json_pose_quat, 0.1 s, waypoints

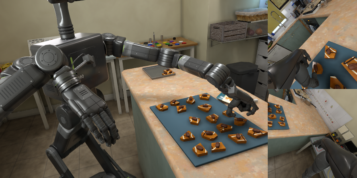R 402 -270 1131, 0 0 -100, 100 0 0, 96, tips 15 -12 123, 21 106 124, 4 106 125, -13 107 122, -28 104 102. L 681 253 949, 0 0 -100, -83 -56 0, 27, tips 16 -18 107, 16 -76 107, 7 -44 74, -10 -40 66, -21 -39 59. Base. Camera 773 -568 1458, -56 72 -42, 81 57 -10
{"right": {"position": [0.402, -0.270, 1.131], "rotation": [0.002, -0.707, -0.707, 0.000], "gripper": 0.096, "thumb": [0.015, -0.012, 0.123], "index": [0.021, 0.106, 0.124], "middle": [0.004, 0.106, 0.125], "ring": [-0.013, 0.107, 0.122], "little": [-0.028, 0.104, 0.102]}, "left": {"position": [0.681, 0.253, 0.949], "rotation": [0.000, -0.883, 0.469, 0.002], "gripper": 0.027, "thumb": [0.016, -0.018, 0.107], "index": [0.016, -0.076, 0.107], "middle": [0.007, -0.044, 0.074], "ring": [-0.010, -0.040, 0.066], "little": [-0.021, -0.039, 0.059]}, "base": [0.000, 0.000, 0.000]}

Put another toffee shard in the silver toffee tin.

{"right": {"position": [0.402, -0.269, 1.132], "rotation": [0.001, -0.707, -0.707, 0.000]}, "left": {"position": [0.683, 0.252, 0.944], "rotation": [0.001, -0.882, 0.471, -0.001], "gripper": 0.028, "middle": [0.007, -0.044, 0.073], "ring": [-0.010, -0.039, 0.065], "little": [-0.022, -0.039, 0.059]}}
